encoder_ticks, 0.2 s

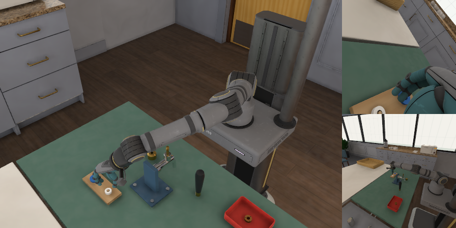R joints 151 -69 117 61 29 52 52, 646 -88 68, -1 0 -100, 46 -89 0, 37, tips 13 15 104, 20 63 105, 6 64 105. Torso joints 502. Base. Camera 943 516 899, -54 -55 -64, -72 70 0
3765,1260,3383,2738,2375,2645,2642,37,13,15,104,20,63,105,6,64,105,502,0,0,2048

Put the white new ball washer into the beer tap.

3777,1229,3389,2725,2387,2629,2662,37,13,14,104,20,63,105,6,64,105,502,0,0,2048
